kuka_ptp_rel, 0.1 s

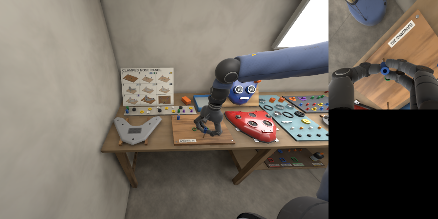R joints 125 58 -125 137 -75 9 130, 529 -326 77, 0 0 -100, 83 55 0, 8, tips 0 -16 158, 15 14 159, -15 14 160. Torso joints 624. Base. Camera 139 -22 600, 76 -13 -64, -17 -99 0

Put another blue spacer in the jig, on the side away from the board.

PTP_REL {A1 -0.16, A2 0.02, A3 -0.03, A4 0.08, A5 0.06, A6 -0.20, A7 0.06}
GRIP(4.2)
